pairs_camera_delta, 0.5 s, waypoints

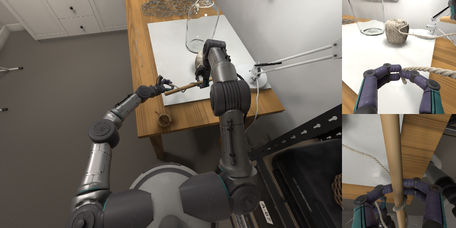R 125 -129 649, -12 52 85, 43 80 -42, 11, tips 0 -12 84, 8 9 84, -8 9 85. L 5 -146 723, 73 -37 57, 63 68 -37, 0, tips 0 7 84, 8 -2 85, -8 -2 85. Camera 1412, 0 -47 -88

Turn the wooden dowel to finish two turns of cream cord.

R: position x=+1 y=+2 z=-2 rotation rx=+0.4 ry=+5.2 rz=+7.0 grip=-11 thumb thumb_x=+0 thumb_y=+11 thumb_z=-7 index index_x=+0 index_y=-9 index_z=-5 middle middle_x=+0 middle_y=-9 middle_z=-5 | L: position x=+43 y=+102 z=-4 rotation rx=-1.9 ry=+5.8 rz=+17.0 thumb thumb_x=+0 thumb_y=-6 thumb_z=-3 index index_x=+0 index_y=+5 index_z=-3 middle middle_x=+0 middle_y=+6 middle_z=-3
